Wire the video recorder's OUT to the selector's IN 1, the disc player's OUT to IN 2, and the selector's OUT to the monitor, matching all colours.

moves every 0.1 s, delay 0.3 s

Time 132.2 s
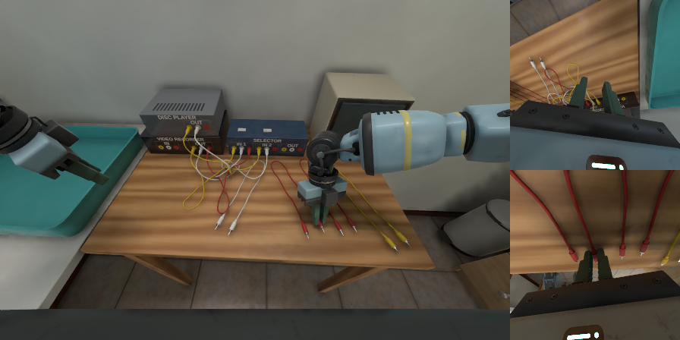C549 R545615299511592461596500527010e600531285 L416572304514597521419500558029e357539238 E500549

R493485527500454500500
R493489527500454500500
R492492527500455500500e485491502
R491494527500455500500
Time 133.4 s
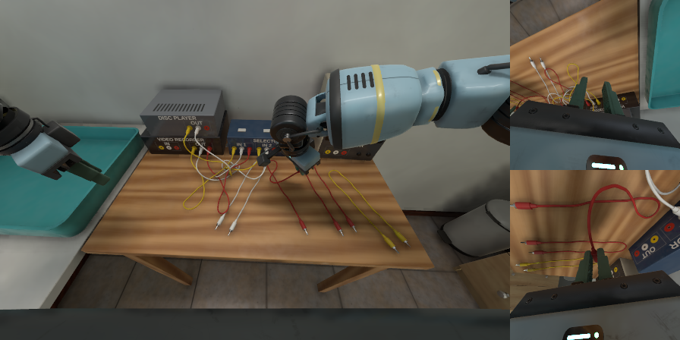C549 R535597332533591524440500580010e583521289 L416572304514597521419500558029e357539238 E500549

R490513530501466500500
R492513526501475500500
R495512520500486500500
R498508513
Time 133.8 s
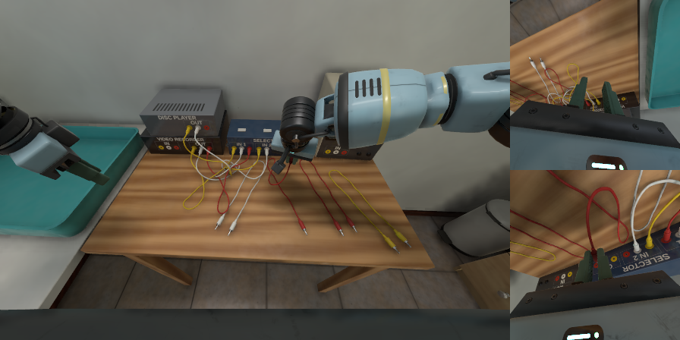C549 R529600344512591539404500529010e587523289 L416572304514597521419500558029e357539238 E500549

R500503506500499500500
hold
hold
hold
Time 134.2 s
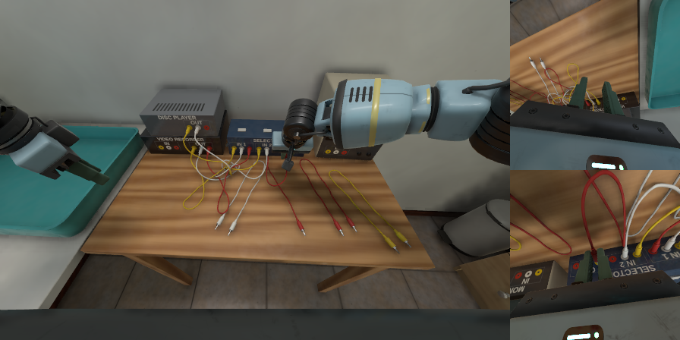C549 R527605353502591541400500505010e586529290 L416572304514597521419500558029e357539238 E500549

R493503501
R486506503
R481510506
R481512509
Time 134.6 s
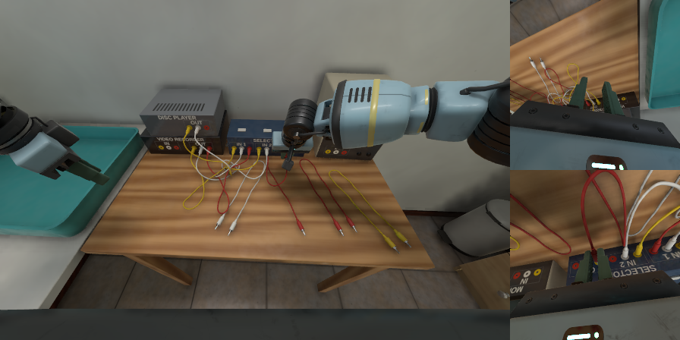C549 R527605354502591541400500505010e586529291 L416572304514597521419500558029e357539238 E500549

R487512511
R495507511
R499503506
R500501502501499501500
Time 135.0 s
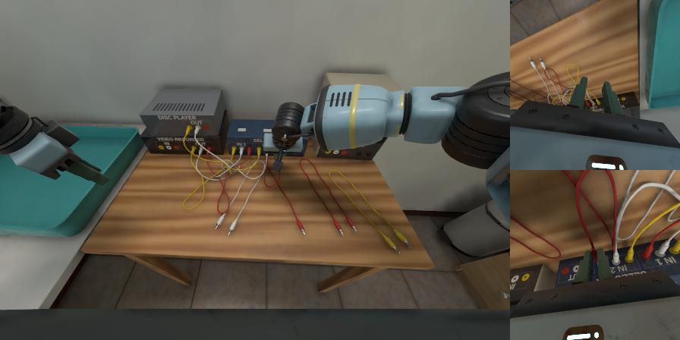C549 R520609356502591540400500505010e579533293 L416572304514597521419500558029e357539238 E500549

hold
R501500500500500500500
R500500500
R500500502
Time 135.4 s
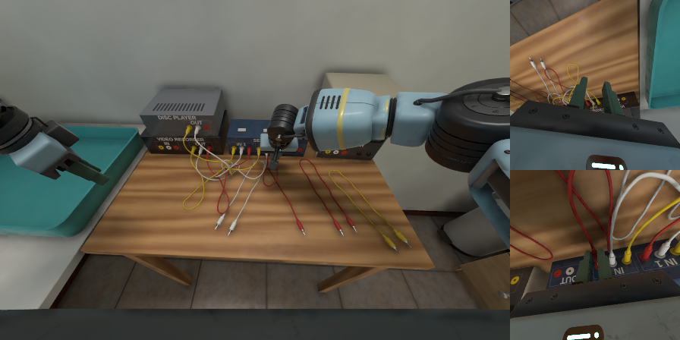C549 R519611359501591541400500504010e577535293 L416572304514597521419500558029e357539238 E500549

R500500504
R500500505
R500501505
R500501504
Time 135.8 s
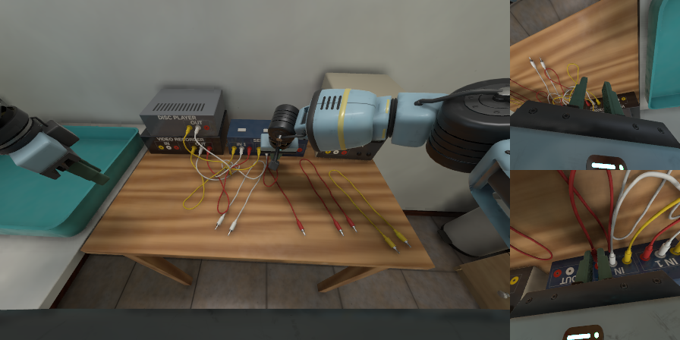C549 R519611359501591541400500504010e577535294 L416572304514597521419500558029e357539238 E500549

R500500505
R500499505
R500500506
hold
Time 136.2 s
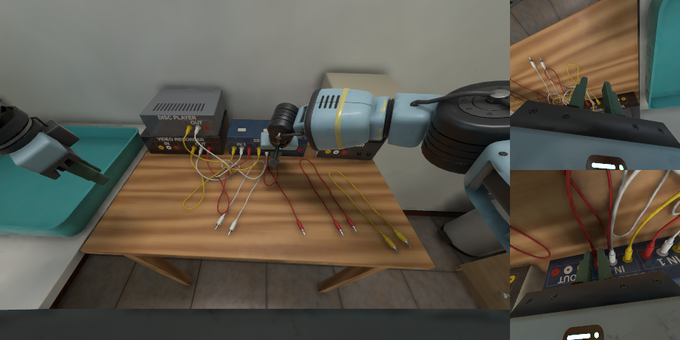C549 R519611361501591541400500504010e575536294 L416572304514597521419500558029e357539238 E500549

hold
hold
R500500505501500500500
R500501509503500500500
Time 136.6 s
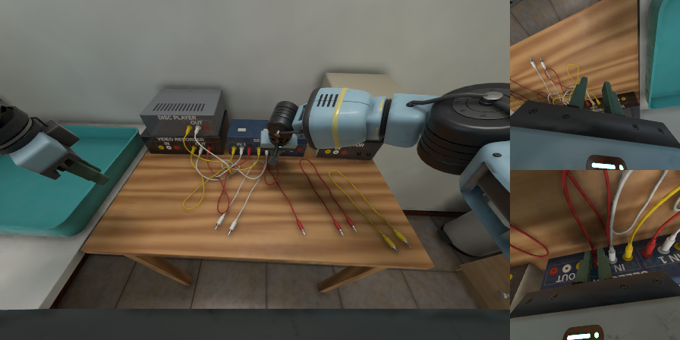C549 R519611363502591540400500504010e575536294 L416572304514597521419500558029e357539238 E500549

R500502512505500500500
R500502513507500500500
R500502512506500500500
R500501511504499500500
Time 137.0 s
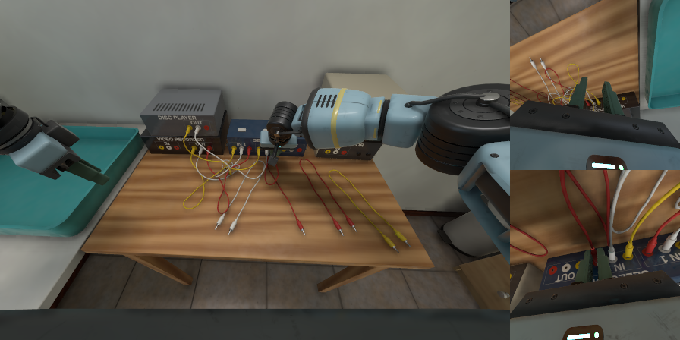C549 R519612365502590543400500505010e574537295 L416572304514597521419500558029e357539239 E500549

R501501511500499500500
R500500511497499500500
hold
R500500511501500501500
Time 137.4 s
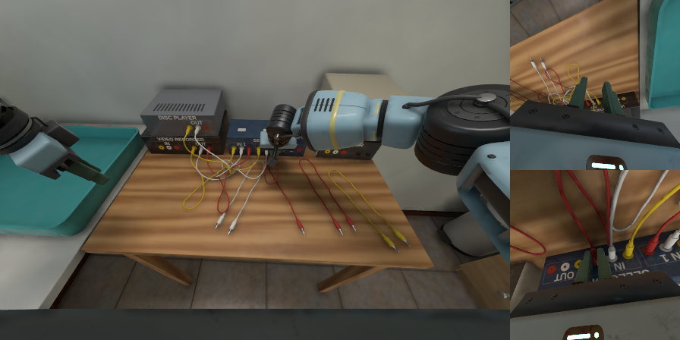C549 R519612365502590544400500505011e574537295 L416572304514597521419499558029e357539239 E500549

hold
hold
R500500507
R500500503502499500500e500495500
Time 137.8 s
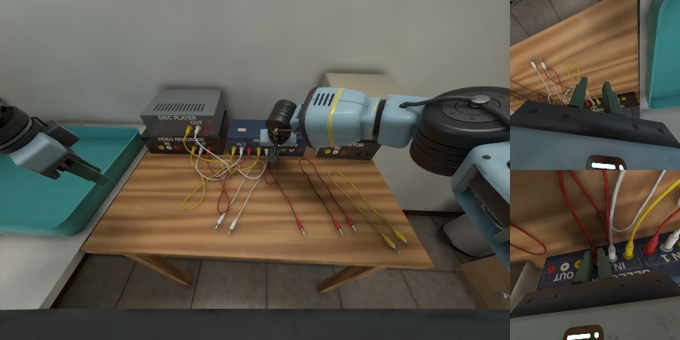C549 R519612365502592540400501505010e572538295 L416572304514597521419499558029e357539239 E500549

R500500500501499500500
R500500498
hold
R499500498
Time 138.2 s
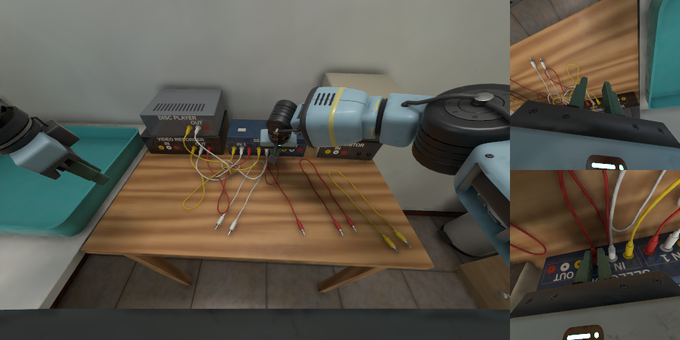C549 R519612365502592540400501504010e573537294 L416572304514597521419500558029e357539238 E500549

hold
hold
R499500498500500500510
hold
hold
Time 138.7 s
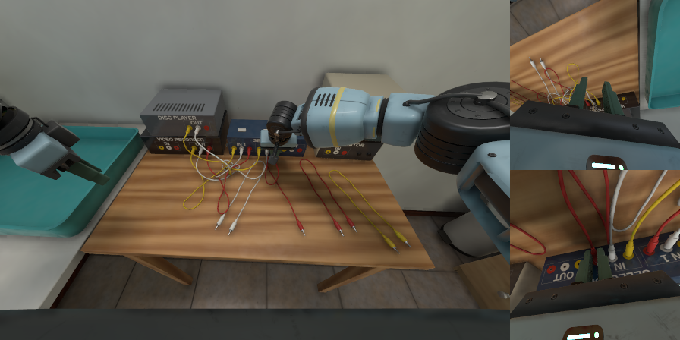C549 R519612365502591541400500504010e573536294 L416572304514597520419500558029e357539238 E500549

hold
R501495497 L505497500500503499500
R503486492499501500500 L513492498500508499500
R509474485499502501508 L528491497501516499500
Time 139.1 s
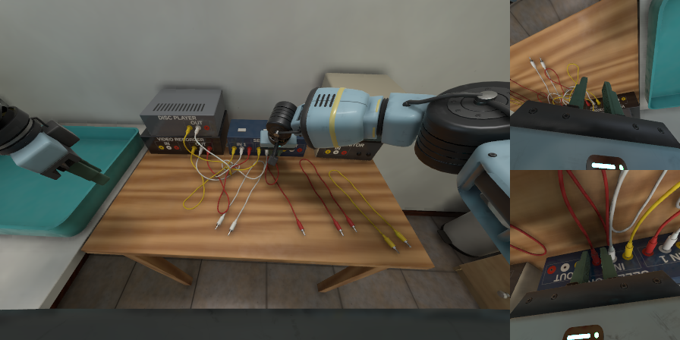C549 R519612364502591541400501504020e573536294 L416572304514597521419500558029e357539238 E500549

R518465477498504500500 L545495496502525499500
R528461470498507500500 L558501496502532499500e516495537
R536462466497509500500 L565506496501536498500e523495544
R542465463496511501500 L567509496501537497500
